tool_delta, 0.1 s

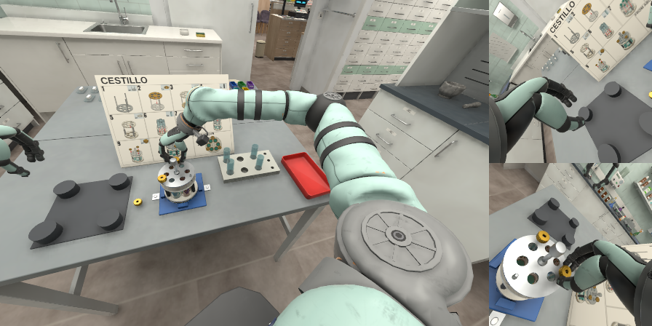R -173 382 372, 1 100 0, -100 1 -7, 20, tips 14 24 105, 20 56 105, 5 56 105. L -418 294 244, 0 100 0, 30 0 -95, 29, tips 12 -19 104, 20 -61 105, 5 -61 105. Base. Camera 496, 7 71 70, 100 -9 0

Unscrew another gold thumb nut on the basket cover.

R501501500499500550501t500499500i500500500m500499500 L500500500500500500501t500500500i500499500m500501500 B500500500
